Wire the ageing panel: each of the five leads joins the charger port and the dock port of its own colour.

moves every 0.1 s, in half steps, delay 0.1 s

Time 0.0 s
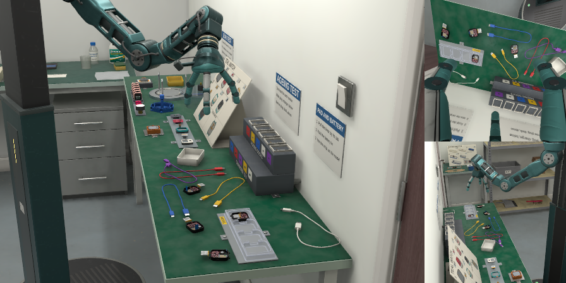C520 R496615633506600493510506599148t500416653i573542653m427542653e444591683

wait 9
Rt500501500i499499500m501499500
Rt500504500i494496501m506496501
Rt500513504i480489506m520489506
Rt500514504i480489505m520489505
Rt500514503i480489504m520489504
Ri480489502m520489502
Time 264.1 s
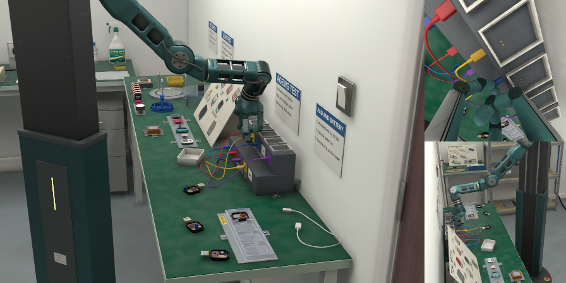C520 R530663687513599493564486425012t500490648i482489598m490506650e472589667

Rt500506498
R523498502t500513494
Rt500518490m518490488
R502500499t500521489m516491489
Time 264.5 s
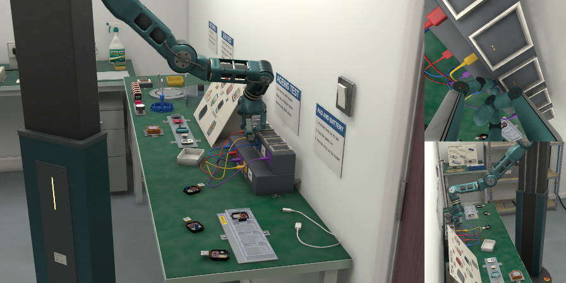C520 R533663687514599493564485424014t500488650i482489598m489506650e473588667

R492500498t500522487
R486500497t500523487
R485502495
R481502493
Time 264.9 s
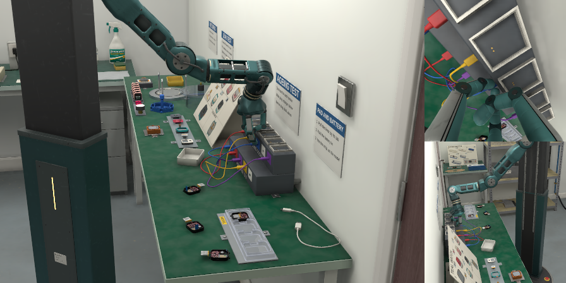C520 R533662688516598494564485425013t500491650i482489598m487507651e471590667

R480502491
R483502492
hold
hold
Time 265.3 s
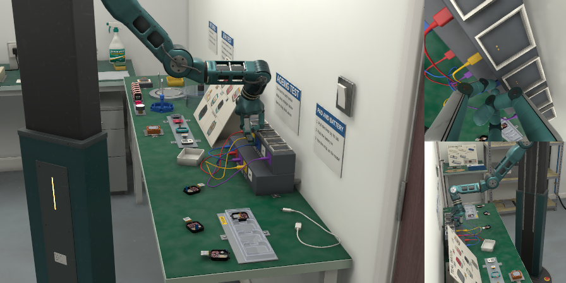C520 R532662688516598494564485425013t500493650i482489598m486508652e469591667

hold
hold
hold
hold
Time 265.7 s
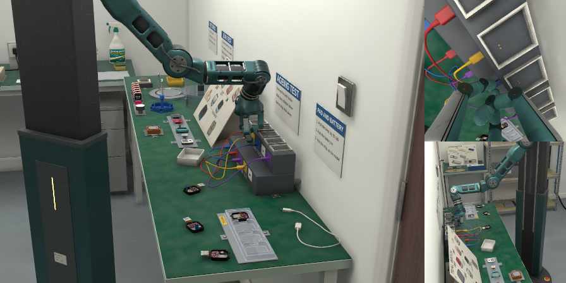C520 R531662687516599494564485425013t500493650i482489598m486508652e469591667

Rt500489499m499500500
Rt500487501
Rt500487501m498501501
Rt500487500
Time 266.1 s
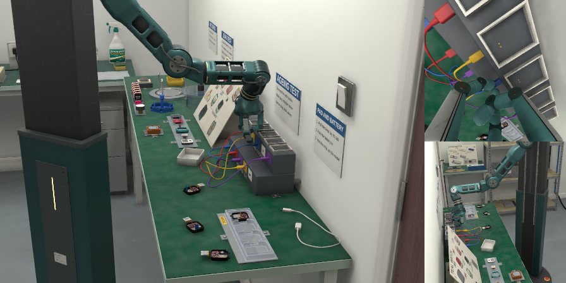C520 R531663687515599493564485425016t500487649i482489598m487508652e469592666

Rt500495498
Rt500501497
Rt500505498
hold
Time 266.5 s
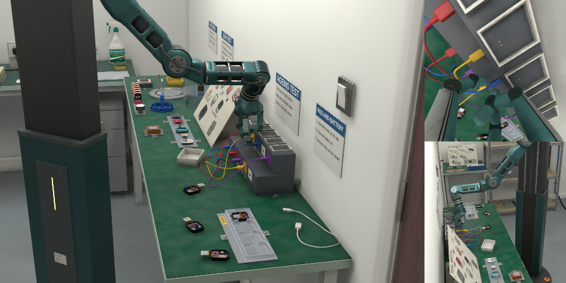C520 R531663687515599493564485425025t500477648i482489598m484509653e469592666

hold
R494494499
R489490497
R486486497
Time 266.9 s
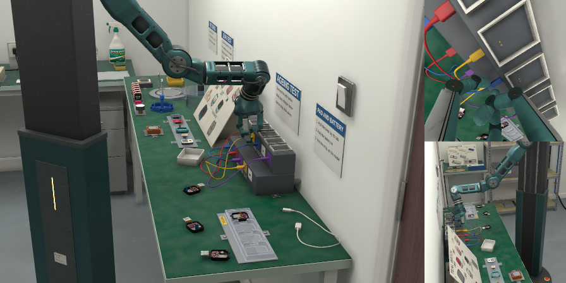C520 R530662687515599493564485425022t500481647i482489598m484509653e468592666

R485484498
R483484496
R483482496
R483484496
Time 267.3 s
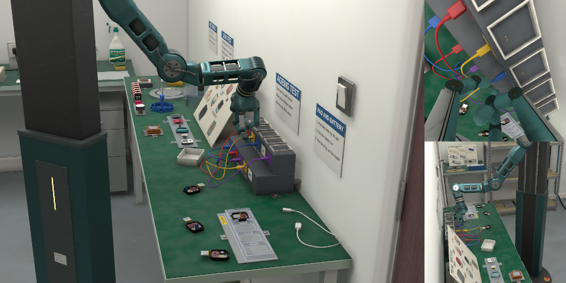C520 R527659686516599493564485425022t500481647i482489598m484509653e464595666

R486486497
hold
R497498499
hold
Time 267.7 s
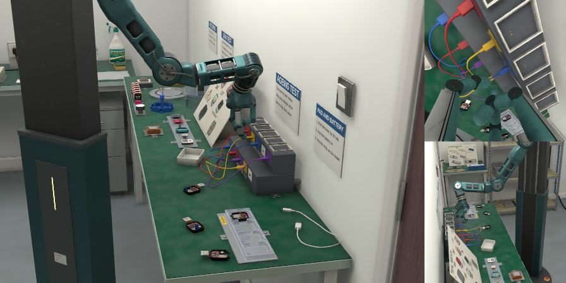C520 R524656685515599493564485425022t500481647i482489598m484509653e462597665

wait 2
R501506502499500494500
R503514501498500485500
R503520501497498481500
R503522501497498481500
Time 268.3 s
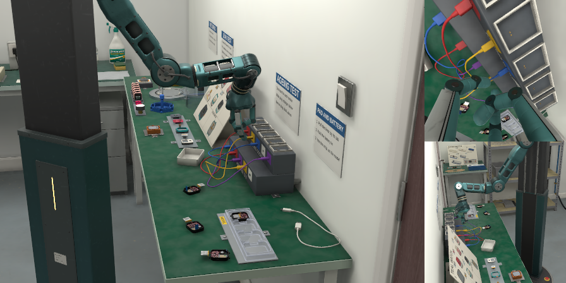C520 R525658685520598492563481425022t500481647i482489598m484509653e459599665

R507524500497498488500
R511524503500500496500
R511518503
R506516501
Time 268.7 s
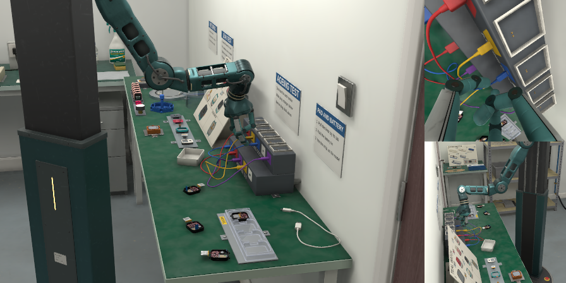C520 R527662686529595491562474426022t500481647i482489598m484509653e456601665

R503510501
R500504500
R500502500
hold
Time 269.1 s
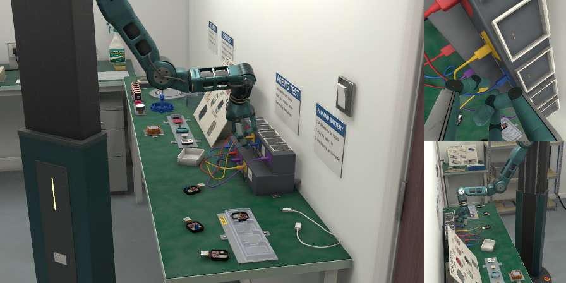C520 R527665686529595491561474425022t500481647i482489598m484509653e457600665

hold
hold
Rt500513499m515491492
Rm517490490
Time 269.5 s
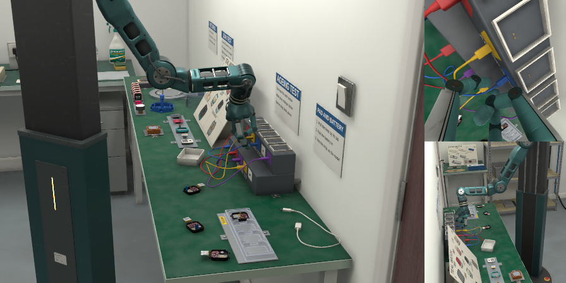C520 R528665686529595491562474425022t500481647i482489598m484509653e457600665

Rm517490490
Rt500508498m516491488
Rt500513493
Rt500517490
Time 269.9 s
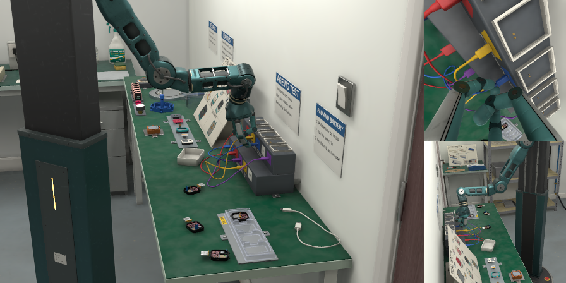C520 R527665686529595491561474425010t500490648i482489598m493504649e457600665

Rt500518490
Rt500518489
Rt500518489
hold
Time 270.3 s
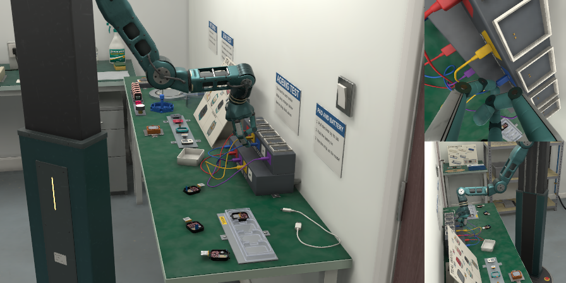C520 R527665686529595491562474425008t500493648i482489598m492504649e457600665

hold
R504500500
R507498500
R510498501
R515496502
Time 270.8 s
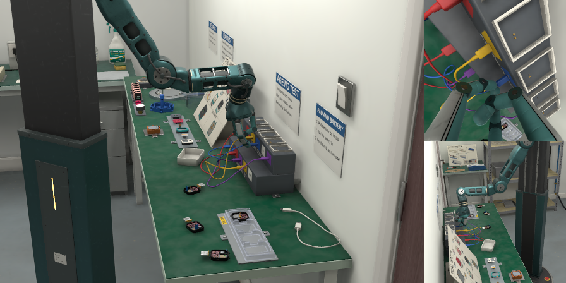C520 R527665686529595491562475425008t500493648i482489598m492505649e457600665

R518496503
R520496502
R523496502
R525496503
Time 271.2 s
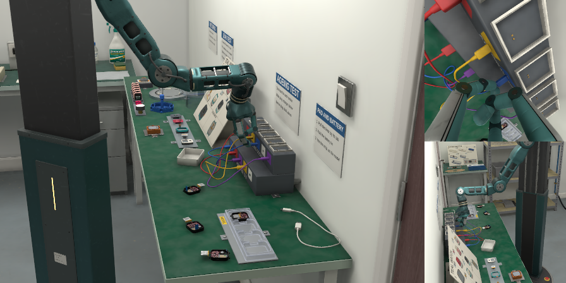C520 R528665686528596491562475426008t500493648i482489598m492505649e459599666

R528496504
R529496505
R528494504
R528494504
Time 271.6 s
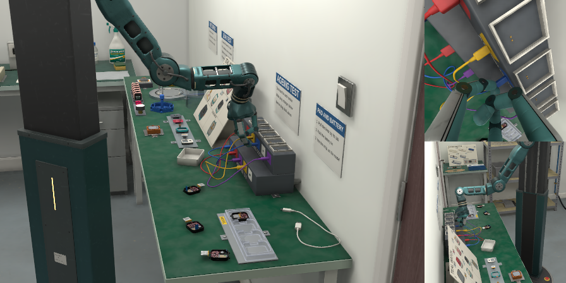C520 R528665686527596491562475426008t500493648i482489598m492505649e460598666

hold
hold
R523496502
R517496501
